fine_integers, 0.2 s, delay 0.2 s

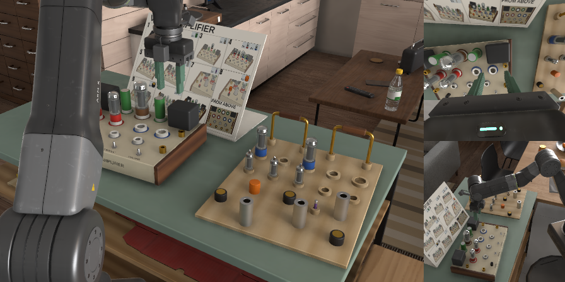R 216 584 180, 0 0 -100, 85 -52 0, 44. Base. Camera 233 -451 610, 7 87 -49, 100 -8 1
21627,58414,17989,-27369,-15338,4,4437,0,0,0

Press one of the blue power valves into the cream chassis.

31238,55249,16364,-27419,-15339,-38,4437,-12,5,-2
